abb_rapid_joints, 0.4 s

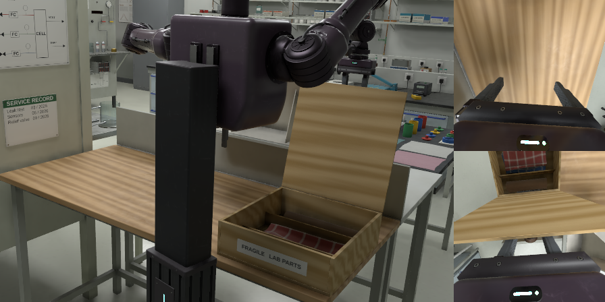R joints 129 5 -133 73 -68 50 -37, 561 -79 1296, -5 -1 -100, -15 99 0, 52. L joints 104 83 -125 130 -72 -12 44, 314 322 1072, 0 0 -100, -100 1 0, 108. Torso joints 943. Base. Camera -883 -873 1544, 70 66 -28, 69 -72 4
T_ROB_R: MoveAbsJ [129.2,5.2,-132.8,73.2,-67.6,50.4,-36.9], vmax, fine, tool0;
T_ROB_R: g_MoveTo 51.8;
T_ROB_L: MoveAbsJ [103.5,82.8,-124.7,129.8,-72.3,-12.4,44.2], vmax, fine, tool0;
T_ROB_L: g_MoveTo 108.3;
Set_torso [942.8];
Set_base [0.0,0.0,0.0];

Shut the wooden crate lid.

T_ROB_R: MoveAbsJ [129.2,5.2,-133.0,73.1,-67.6,50.5,-37.1], vmax, fine, tool0;
Set_base [0.1,0.0,0.0];
